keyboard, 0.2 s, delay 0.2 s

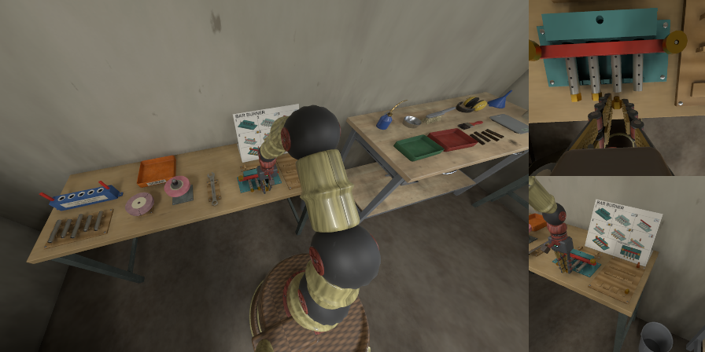R 14 805 556, 0 100 2, 96 0 28, 19. Camera 841, 0 78 62, 100 0 0

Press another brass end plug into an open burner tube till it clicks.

> d1 w1 x19
